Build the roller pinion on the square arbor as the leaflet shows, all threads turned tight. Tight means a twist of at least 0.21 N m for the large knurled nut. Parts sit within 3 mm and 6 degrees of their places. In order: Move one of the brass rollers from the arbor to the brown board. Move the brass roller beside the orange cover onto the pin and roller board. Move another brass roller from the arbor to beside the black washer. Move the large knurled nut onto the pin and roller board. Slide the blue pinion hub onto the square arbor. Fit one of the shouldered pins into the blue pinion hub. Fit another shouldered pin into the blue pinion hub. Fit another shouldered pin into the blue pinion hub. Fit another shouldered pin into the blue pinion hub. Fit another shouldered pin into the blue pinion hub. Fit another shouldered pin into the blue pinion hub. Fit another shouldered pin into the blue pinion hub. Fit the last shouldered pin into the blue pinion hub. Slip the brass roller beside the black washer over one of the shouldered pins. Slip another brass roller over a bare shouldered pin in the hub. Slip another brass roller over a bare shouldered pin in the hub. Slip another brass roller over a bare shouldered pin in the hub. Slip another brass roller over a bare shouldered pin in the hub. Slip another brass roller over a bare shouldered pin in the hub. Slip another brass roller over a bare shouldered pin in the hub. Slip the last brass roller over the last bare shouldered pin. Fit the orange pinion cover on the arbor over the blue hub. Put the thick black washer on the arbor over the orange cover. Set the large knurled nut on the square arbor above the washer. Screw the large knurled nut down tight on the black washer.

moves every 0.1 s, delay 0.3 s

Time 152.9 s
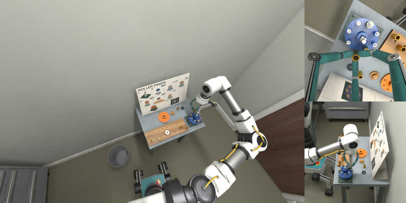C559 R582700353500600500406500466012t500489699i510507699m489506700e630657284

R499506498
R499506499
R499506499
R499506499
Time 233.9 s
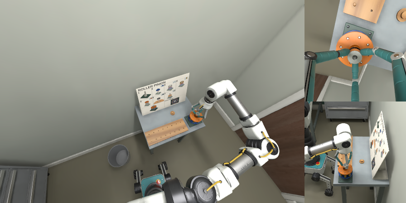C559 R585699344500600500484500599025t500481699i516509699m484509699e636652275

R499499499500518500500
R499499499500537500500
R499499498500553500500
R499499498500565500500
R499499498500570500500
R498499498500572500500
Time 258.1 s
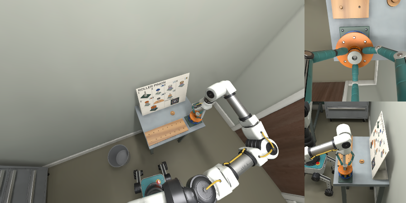C559 R585700344500600500513500599038t500475699i522512699m478513699e636653276

hold
hold
Rt500504500i496498500m504498500
hold
Rt500504500i496498500m504498500
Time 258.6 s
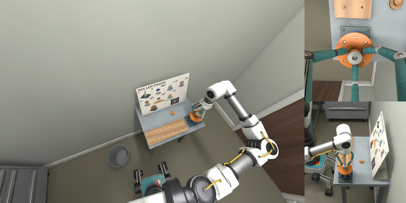C559 R585700344500600500511500599038t500475699i522512699m478513699e636653276

Rt500504500i496498500m500499500
Rt500500501i496498500
Rt500499500i496498500
Rt500504499i496498499m506497499
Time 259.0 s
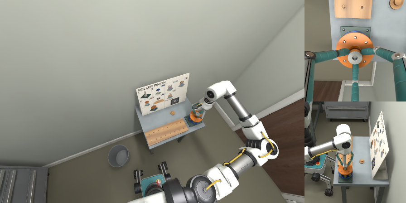C559 R585700344500600500511500599029t500479700i516510700m480511700e636653276

Rt500510497i490494496m512493496
Rt500511497i488493496m514493496
Ri488493496
R499498499500504500500t500509497m512493496
R499498499500512500500
R499498499500528500500
R499498499500546500500e502497497
R499498499500561500500
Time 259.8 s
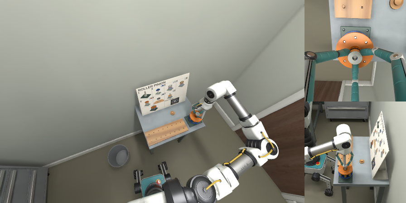C559 R585700344500600500513500599026t500481699i516509699m482510699e636653276

R499498499500570500500
R499498499500573500500
R499498499500574500500
R499498499500574500500i487493495m512493496
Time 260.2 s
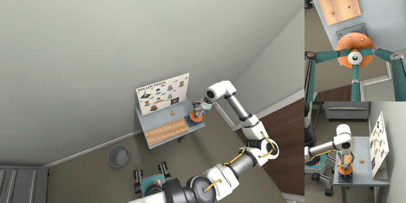C559 R585700344500600500559501581026t500481699i516509699m482511699e636652275

R499498498500575499500
R499498498500575499500i486493495m513492496
R499498498500575500500
R499498499500574500500t500509497i485493494m513491495
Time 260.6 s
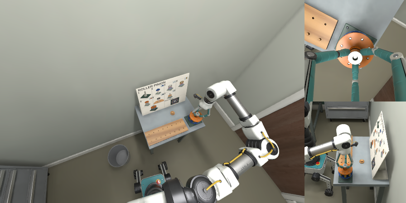C559 R585700344499600500599501512026t500481699i516509699m482511699e636653275

R499498499500574500500t500510497i483492494m514491495
R498498499500574500500e501497499
R498498499500574499500t500511497
R498498498501575500500t500512497i481491493m516489494
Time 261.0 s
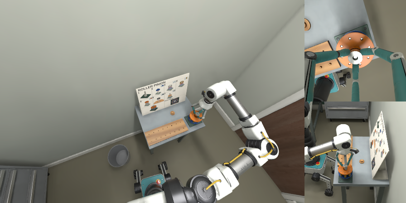C559 R585700344500600500576500435026t500481699i516509699m483511699e635653275

R498498499500575500500
R498498499500575500500i482492494
R498498499500574500500i482492493
R498498499500574500500
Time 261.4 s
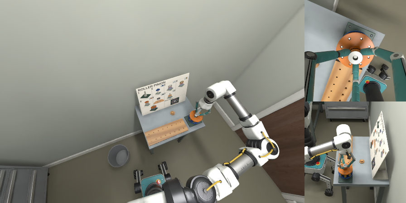C559 R585700344500600500504500400026t500481699i516509699m483511699e636652275

R498498499500574500500
R498498499500574500500i480492493m515490494
R498498499500574500500
R498498499500574500500
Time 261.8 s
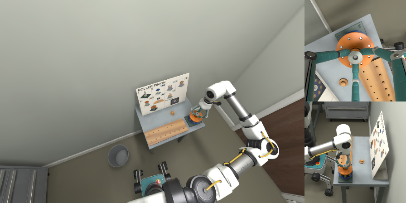C559 R585700344500600500429500430026t500481699i517509699m484510699e635653275

R498498499500575500500e501498499
R498498499500570500500
R499498499500561500500
R499498499500545500500
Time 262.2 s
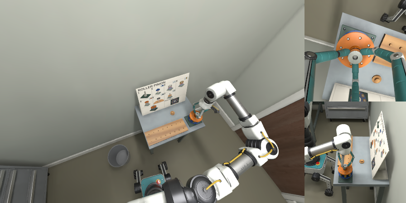C559 R585700344500600500400500504026t500481699i516509699m483510699e635653276

R499498499500527500500
Rt501511497i483494494m513492495
Rt501508497i486496495m510494496
Rt501508497
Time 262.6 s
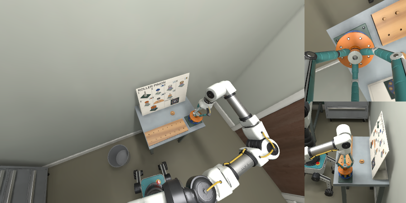C559 R585700344500600500423500563025t500481699i516509699m483510699e635652275

Rt501509497i485495495m512493496
Rt501508498i488496496m510495497
R499498500500499500500t500503500i496499499m503498499
Rt500499500i501500500m499500500
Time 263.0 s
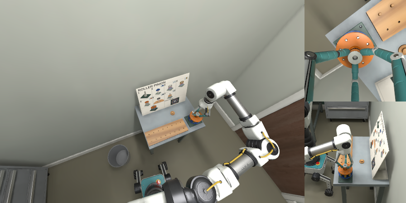C559 R585700344500600499427500568026t500480699i516509699m482510699e636652275

R499498499500498500500t500499500i501501500m499501500
R499498499500497500500t500499500i501501500m498501500
R499498499500490500500t500498500i502501500m498502500
R499499499500481500500t500497500i502501500
R499499499501463500500i502502500m499501500
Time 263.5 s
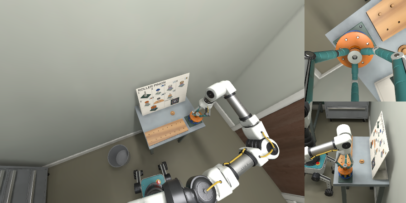C559 R585700344500600499426500567030t500478699i518510699m481511699e636652275

R499499498501447500500t500499500i503502500m499501500
R499498498501436500500
R499498498500431500500
R499498499500429499500
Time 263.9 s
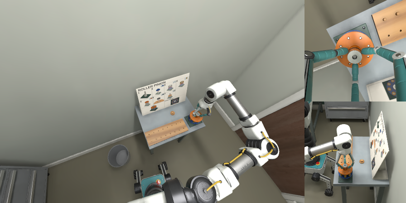C559 R585700344500600500408500539036t500475699i520512699m479512699e636652275

R499499499500429499500
R499499499500429500500t500499500e502498497
R499499499500429500500
R500498499500428500500
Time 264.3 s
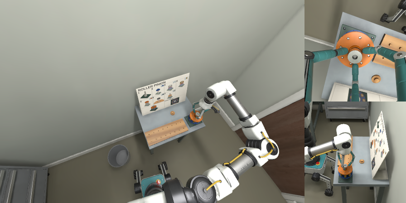C559 R585700344500600500407500463037t500475699i522513699m478513699e636653275

R499498499500428500500
R499498499500428500500
R499498498500429500500
R499498498501429500500
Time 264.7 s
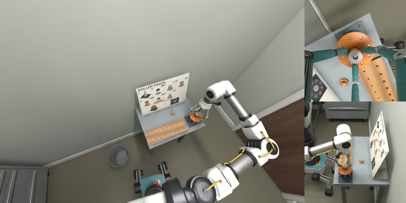C559 R585700345500600500461500408038t500474699i522513699m478513699e636652276

R499499498500429500500
R499499499500429500500
R499499499500428500500
R499499499500428500500
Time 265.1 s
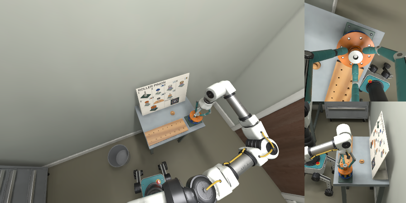C559 R585700344500600500538500407038t500474699i522513699m478513699e636653276

R500499499500428500500e502499497
R500498499500429500500
R500498499500429500500
R499498499500429501500
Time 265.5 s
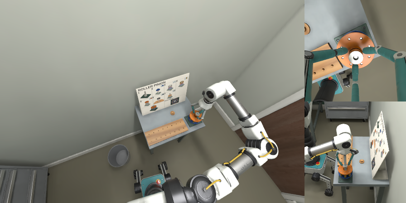C559 R585700344500600500593500463038t500474699i522513699m478513699e636653276

R499499498500428500500
R499499499500428500500
R499498499500430500500
R499498499500438500500
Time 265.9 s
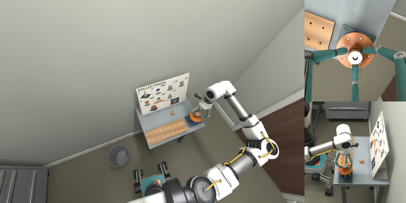C559 R585700344500600500592500540038t500474699i522513699m478513699e636653275

R499499499500448500500
R499499499500466500500
R499498499500482500500
hold
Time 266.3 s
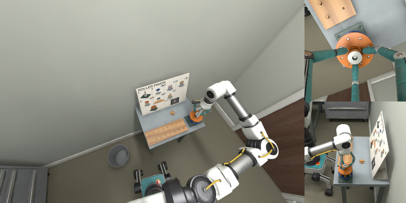C559 R585700344500600500543500590038t500474699i522513699m478513699e636653276

hold
hold
hold
Rt500505500i496498500m504498500
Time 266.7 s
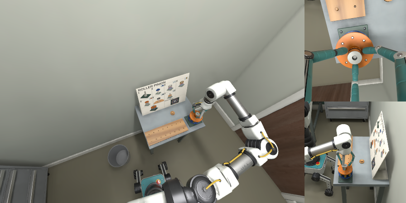C559 R585700344500600500528500596038t500474699i522513699m478513699e636653276

hold
Rt500505500i496498500m504498500
Rt500505500i496498500m504498500
Rt500499500i496498500m504497500
Rt500499500i500499500m499500500
Rt500512496i487493495m513492495
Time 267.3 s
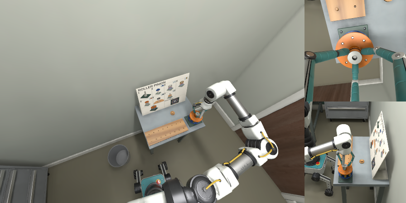C559 R585700344500600500529500596028t500480700i517510700m482511700e636653276

R499499498t500523492i474485488m526485488
Rt500530488i464480482m536479482
hold
R500498499500504500500t500527490e502497497
R500498499500512500500
R500498499500526500500
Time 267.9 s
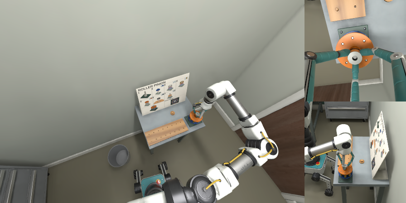C559 R585700344500600500529500596024t500482698i515508698m484510699e636653276

R499498499500542500500
R499498499500554500500t500524492i468485486m531480486
R499498499500561500500t500519494i474489490m524483489
R499498499500564500500
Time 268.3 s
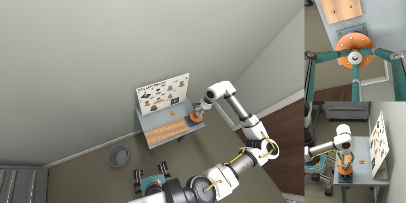C559 R585700344500600500550500587024t500482698i516507698m484511699e636652275

R499498498500565500500i474489490
R499498498500565500500
R499498498500565500500
R499498498500565500500t500520493i472487488m526481488
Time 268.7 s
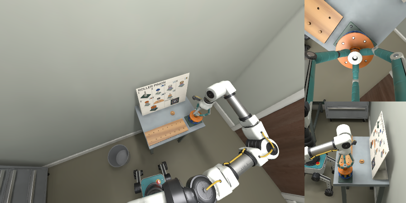C559 R585700344500600500594500535024t500482698i516508699m484511699e636653275

R499498498500566500500t500522492i468486486m530479486
R498498498500566500500t500525491i465484484m533477484e501497499
R498498498500565500500t500527490i463483483m535477482
R498498498500565500500
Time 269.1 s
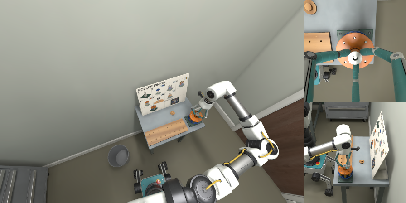C559 R585700344500600500593500465024t500482698i516509699m484511699e636653275

R498498498500565500500t500526490
R498498498500561500500
R498498498500553500500
R497498498500546500500
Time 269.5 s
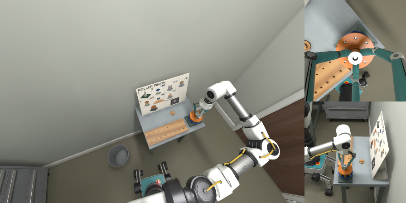C559 R585700344500600500546500411024t500482698i516509699m484511699e636652275

R497498499500541500500i463485482m534476482
R497498499500540500500
R497498499500539500500
R497498499500539500500
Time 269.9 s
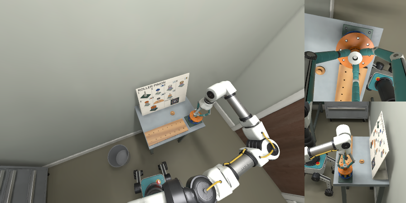C559 R585700344500600500492500400024t500482698i516509699m484511699e635652275

R497498499500539500500
R497498499500539500500
R497498499501540500500
R497498499501540500500i462486482
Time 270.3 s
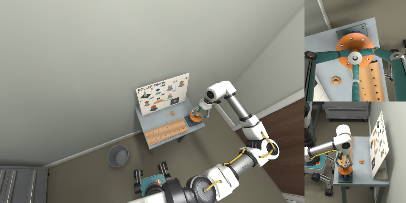C559 R585700344500600500451500413024t500482698i516509699m484511699e635653275

R497498500500540500500
R497498500500539500500
R497498500500539500500e501497499
R497498500500535500500
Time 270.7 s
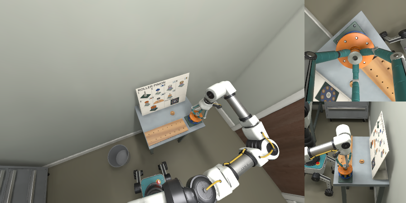C559 R585700344500600500418500443024t500482698i515509699m484511699e635653275

R498498500500527500500i461488483m533475483
R499498499500500500500
Ri459491483m531473483
hold
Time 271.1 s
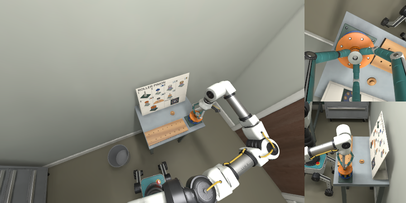C559 R585701344500600499402500479024t500482698i517507699m486512699e635652275

hold
hold
R498498499500501500500
R498498500500508500500
